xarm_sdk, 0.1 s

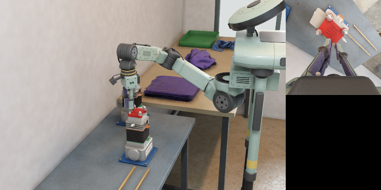R 647 184 277, 0 -1 -100, -57 82 0, 12. Base. Camera 188 1638 992, 24 -88 -40, -97 -25 -3
arm.set_servo_cartesian([646.8, 183.7, 277.0, -179.8, -0.4, -145.5])
arm.set_gripper_position(84)
base.move(0.0, 0.0, 0.0)

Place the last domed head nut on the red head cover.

arm.set_servo_cartesian([648.7, 187.0, 271.8, -180.1, -0.1, -144.1])
arm.set_gripper_position(2)
base.move(0.0, -0.1, 0.0)
